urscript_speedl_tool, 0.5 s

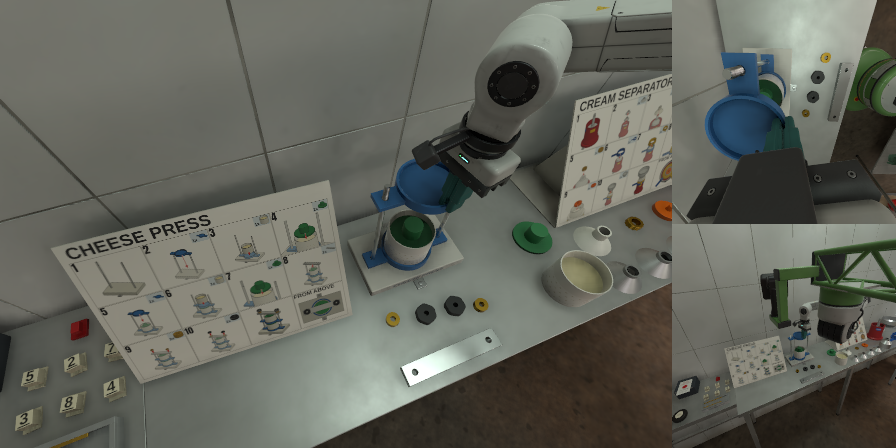R 187 407 318, -2 100 1, 54 2 -84, 6. Base. Camera 668, 0 83 56, 100 0 0

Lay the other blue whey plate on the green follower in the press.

speedl(in_tool([0.001, 0.002, 0.142, 0.00, 0.00, 0.00]), a=5)
rq_move(254)
set_base([0.000, 0.000, 0.000])
